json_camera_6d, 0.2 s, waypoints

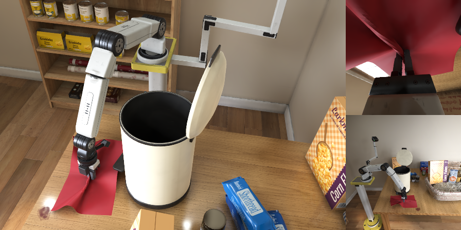R -311 232 1208, -4 74 67, 91 30 -28, 6. Camera 1014, 4 -74 -68
{"arm": {"position": [-0.311, 0.232, 1.208], "rotation": [0.408, -0.596, 0.691, 0.912, 0.303, -0.277], "gripper": 0.006}}

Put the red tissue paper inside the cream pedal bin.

{"arm": {"position": [-0.310, 0.234, 1.213], "rotation": [0.410, -0.602, 0.686, 0.911, 0.303, -0.279], "gripper": 0.006}}
